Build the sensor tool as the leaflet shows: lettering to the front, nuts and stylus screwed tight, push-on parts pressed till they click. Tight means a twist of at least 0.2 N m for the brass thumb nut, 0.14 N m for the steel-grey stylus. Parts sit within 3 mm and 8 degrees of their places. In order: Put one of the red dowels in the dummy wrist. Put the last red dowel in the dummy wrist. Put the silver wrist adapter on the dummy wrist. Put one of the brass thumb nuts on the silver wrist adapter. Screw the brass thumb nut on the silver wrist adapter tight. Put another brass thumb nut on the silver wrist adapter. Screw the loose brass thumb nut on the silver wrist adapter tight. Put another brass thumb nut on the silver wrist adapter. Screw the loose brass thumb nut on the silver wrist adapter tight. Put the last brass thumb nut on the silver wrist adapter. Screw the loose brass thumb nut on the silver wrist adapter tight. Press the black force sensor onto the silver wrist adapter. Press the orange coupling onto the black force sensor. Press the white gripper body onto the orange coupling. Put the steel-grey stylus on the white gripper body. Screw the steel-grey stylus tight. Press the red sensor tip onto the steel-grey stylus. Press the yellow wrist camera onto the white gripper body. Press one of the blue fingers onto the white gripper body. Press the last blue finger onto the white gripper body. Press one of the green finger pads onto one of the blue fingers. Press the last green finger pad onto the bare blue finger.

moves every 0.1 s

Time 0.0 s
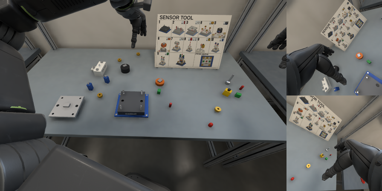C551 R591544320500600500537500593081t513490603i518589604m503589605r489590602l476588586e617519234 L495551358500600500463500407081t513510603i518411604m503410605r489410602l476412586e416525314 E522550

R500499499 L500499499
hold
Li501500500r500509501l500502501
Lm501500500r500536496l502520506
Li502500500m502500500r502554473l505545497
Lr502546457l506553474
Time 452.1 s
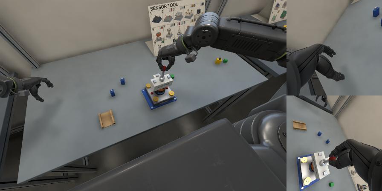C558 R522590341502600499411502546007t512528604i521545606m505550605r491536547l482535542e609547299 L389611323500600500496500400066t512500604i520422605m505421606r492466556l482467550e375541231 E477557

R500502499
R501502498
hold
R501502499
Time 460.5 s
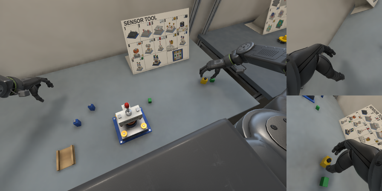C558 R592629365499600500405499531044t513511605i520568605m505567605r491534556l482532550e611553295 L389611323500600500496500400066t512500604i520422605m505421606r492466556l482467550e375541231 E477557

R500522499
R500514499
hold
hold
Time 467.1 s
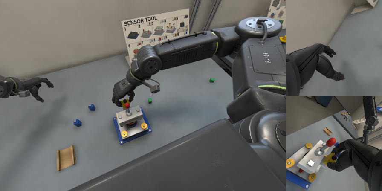C558 R481604307497600501407498462025t513520604i520557605m506557605r492536547l482535543e576549325 L389612323500600500496500400066t512500604i520422605m505421606r492466556l482467550e375541231 E477557

R501504500
R501504500
R501504499
hold
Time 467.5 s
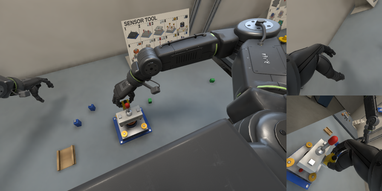C558 R481606307497600501408497462025t513520604i520557605m506557605r492536547l482535543e576550325 L389612323500600500496500400066t512500604i520422605m505421606r492466556l482467550e375541231 E477557

R501502499
hold
hold
hold
R501502499
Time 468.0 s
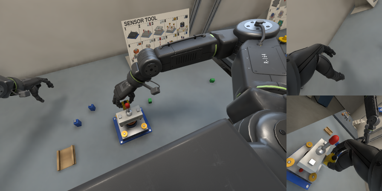C558 R481606307497600501408497462025t513520604i520557605m506557605r492536547l482535543e576550325 L389612323500600500496500400066t512500604i520422605m505421606r492466556l482467550e375541231 E477557

R501505499
R501507499
R501507499
R502506499
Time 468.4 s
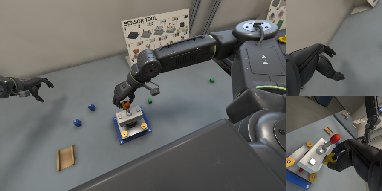C558 R481608307496600501408497462025t513520604i520557605m506557605r492536547l482535543e576550325 L389612323500600500496500400066t512500604i520422605m505421606r492466556l482467550e375541231 E477557

R502505499
hold
Rt502520495m499489496
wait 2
R502503499t501511498i500495499m500495498
R502501499t500501500i500501500m501500500
Rt500499500m501501500
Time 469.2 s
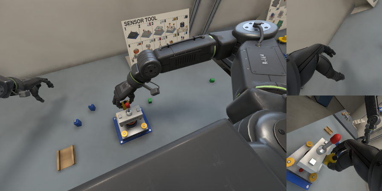C558 R481608307497600501408497462026t512520604i520558605m505558605r492536547l482535543e576551326 L389612323500600500496500400066t512500604i520422605m505421606r492466556l482467550e375541231 E477557

R502499499t500499500i500502500m500501500
R502489499t500498500i500502500m500502500
R500478499t500497500i500502500m500502500
R494470501500501500500t500494500i500506500m500506500r500499503l500500501
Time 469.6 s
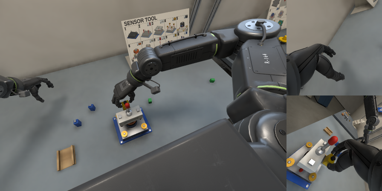C558 R481604307497600501408497462032t512517604i520561605m505561605r492536547l482535543e576550325 L389612323500600500496500400066t512500604i520422605m505421606r492466556l482467550e375541231 E477557

R485469503500503500500t500495500i500505500l500499505e486482505
R467481507500507500500r500498506
R450495511500511499500r500500504l500499502
R438511513499514499500l500500501
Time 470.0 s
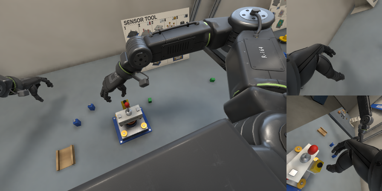C558 R471598310498600501405498469041t512513604i520566605m505566605r492535552l481533547e568544328 L389611323500600500496500400066t512500604i520422605m505421606r492466556l482467550e375541231 E477557

R433522514500515499500r500500502l500500501
R433531514500515499500
R434535514500515500500
R436539513500515500500r500499502l501499502e435521498
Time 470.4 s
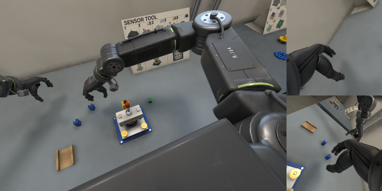C558 R450607314500600500401500485041t512513604i520566605m505566605r492534554l481533548e548548331 L389611323500600500496500400066t512500604i520422605m505421606r492466556l482467550e376541230 E477557

R440542513500514500500
R450541510500512500500
R462537508501509501500
R478525505501506501500
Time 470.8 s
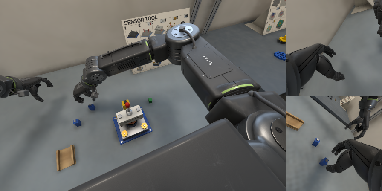C558 R435619318501600499400501497041t512512604i520566605m505566605r492534556l482532550e530555329 L389611323500600500496500400066t512500604i520422605m505421606r492466556l482467550e376541230 E477557

R490514502
hold
hold
hold
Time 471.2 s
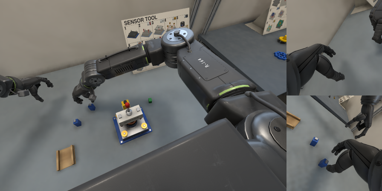C558 R433622318501600500400501499041t512512604i520566605m505566605r492534556l482532550e527558328 L389611323500600500496500400066t512500604i520422605m505421606r492466556l482467550e376541231 E477557

hold
hold
R501510500500501501500t500502500i500499500m500499500
R502520501501502501500t501509499i500495499m500496499r500500499l500501499
R502530501t500502500i500499500m500499500r499500500l500501500
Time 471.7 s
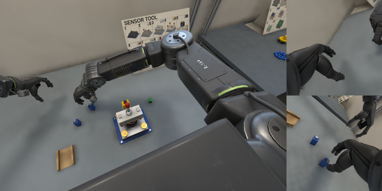C558 R433625318500600500400500500035t513517604i520563605m505564605r492534555l482533550e527559328 L389611323500600500496500400066t512500604i520422605m505421606r492466556l482467550e376541231 E477557

R502533500t501509499i500495499m500495499r500500499l500500499
R501532500500501500500t500497500i500501500m500500501r500500501l500500501
R501527499e494513495
R501518499e495508496
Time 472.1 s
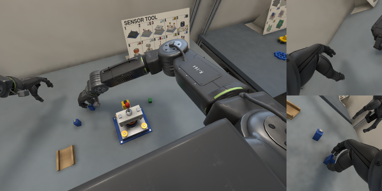C558 R433635318500600500400500501034t513516604i520563605m505563605r492534556l482533550e526565326 L389611323500600500496500400066t512500604i520422605m505421606r492466556l482467550e376541231 E477557

Rm500501500
hold
Rr500500499
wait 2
Rt500505501i500496501m500495500
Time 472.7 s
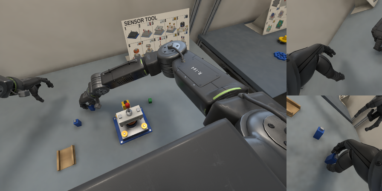C558 R433637319500600500400500501036t513515604i520564605m505564605r492534555l482533550e525566326 L389612323500600500496500400066t512500604i520422605m505421606r492466556l482467550e376541231 E477557

hold
Ri500495500m500495500
Rt500505500i500494500m500495500
Rt500506500i500493500m500495500
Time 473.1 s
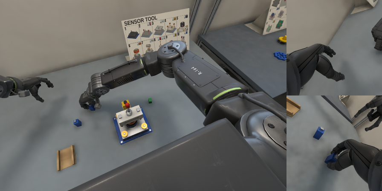C558 R433637319500600500400500501026t513520605i520558605m505558605r492534555l482533550e525566326 L389612323500600500496500400066t512500604i520422605m505421606r492466556l482467550e376541231 E477557

Rm500495500
Rt500505500i500494500m500495500
Rt500504499i500497499m500498499
Rt501513496i499493497m500495497r500500499l500500498
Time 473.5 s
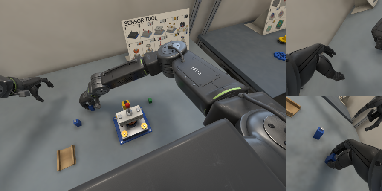C558 R433637319500600500400500501019t513522605i520554606m505554606r492534555l482533550e525566326 L389612323500600500496500400066t512500604i520422605m505421606r492466556l482467550e376541231 E477557

Rt502521493i498490496m499492496r500500497
Rt502523492i498489496m499491496l501500498
Rm499490496l501500498
R501497499r500500498
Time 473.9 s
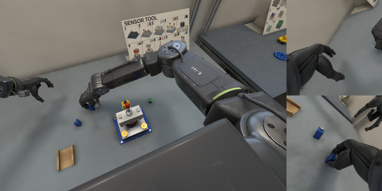C558 R433637319500600500400500501017t512524605i520553605m505554605r492534553l482533548e525566326 L389612323500600500496500400066t512500604i520422605m505421606r492466556l482467550e376541231 E477557

R502487499r500500498l500500498
R502474499r500500498l500500498
R502458499
R501447500r500500498l500501498
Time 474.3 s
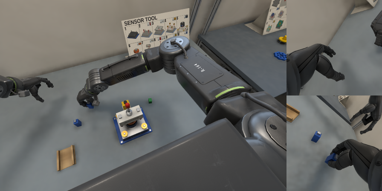C558 R433629319500600500400500501017t512524605i520553605m505554605r492533550l482533546e527563327 L389612323501600500496500400066t512500604i520422605m505421606r492466556l482467550e376541231 E477557

R501447499
R501456498e502475504
R502471498r500501498l500501498e500483502
Re499490501
